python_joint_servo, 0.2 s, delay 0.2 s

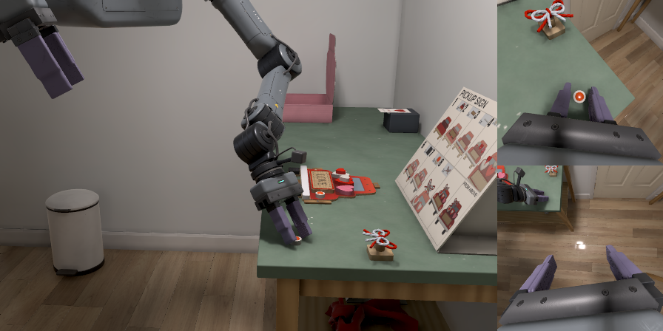R joints 44 111 -45 133 -54 16 -99, 353 -401 361, 32 30 -90, 70 -71 1, 94. L joints 36 21 -84 86 0 -56 -106, 496 -2 21, 61 -15 -78, -23 -97 0, 35. Torso joints 689. Camera 953 -817 456, -55 78 -30, 82 58 0
right.servo_j([0.770, 1.931, -0.790, 2.324, -0.945, 0.279, -1.730])
right.gripper.move(0.094)
left.servo_j([0.621, 0.374, -1.465, 1.508, -0.008, -0.983, -1.843])
left.gripper.move(0.035)
torso.move(0.689)

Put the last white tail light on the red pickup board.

left.servo_j([0.621, 0.374, -1.464, 1.510, -0.010, -0.985, -1.843])
left.gripper.move(0.011)
